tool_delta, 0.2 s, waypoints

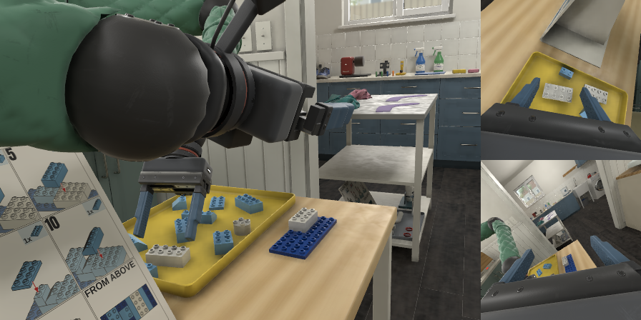R 50 38 424, 55 12 83, 76 33 -55, 110. L -139 256 595, -18 76 -63, -96 0 28, 78. Base. Camera 314, -2 24 97, 100 7 0

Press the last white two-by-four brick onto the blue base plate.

R500500500500500500500 L500500500500500500500 B500500500
